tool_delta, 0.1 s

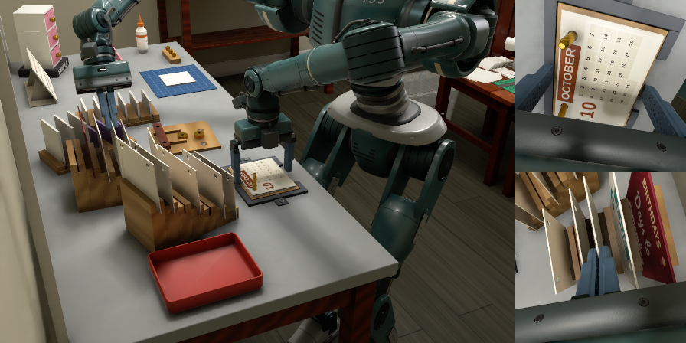R -296 520 1081, 20 82 -53, -94 1 -35, 1. L 14 639 1094, 0 100 0, 92 0 39, 109. Base. Camera 1464, 0 51 86, 100 0 0

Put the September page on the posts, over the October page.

R500500500500500500499 L500500501500500500501 B500500500
